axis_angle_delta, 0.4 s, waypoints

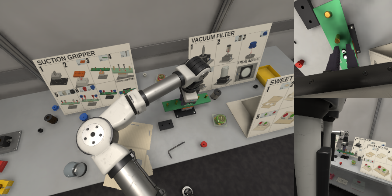R 589 -313 97, 0 1 -100, 86 -51 0, 15. Base. Camera 445 -16 655, 41 -27 -87, -60 -80 -4

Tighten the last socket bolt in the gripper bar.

position: -0.5 0.0 0.0; rotation: -0.01 0.00 1.00 53.7; gripper: 0.0
base: 0.0 0.0 0.0
